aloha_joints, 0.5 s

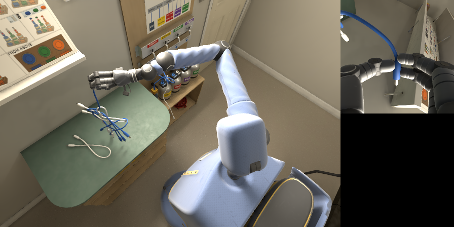R joints 88 42 -70 127 -26 -22 83, 723 136 1321, 49 86 -10, -26 25 93, 5, tips 0 -15 158, 15 9 160, -15 15 160. Torso joints 641. Base. Camera 152 232 1950, 32 -36 -88, -69 -72 5
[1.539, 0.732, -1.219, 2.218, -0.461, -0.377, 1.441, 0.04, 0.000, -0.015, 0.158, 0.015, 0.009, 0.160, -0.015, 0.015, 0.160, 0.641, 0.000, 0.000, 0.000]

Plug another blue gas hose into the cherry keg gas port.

[1.681, 0.698, -1.153, 2.193, -0.604, -0.338, 1.852, 0.00, 0.000, 0.001, 0.148, 0.015, -0.005, 0.151, -0.015, 0.000, 0.152, 0.642, 0.000, 0.000, 0.000]
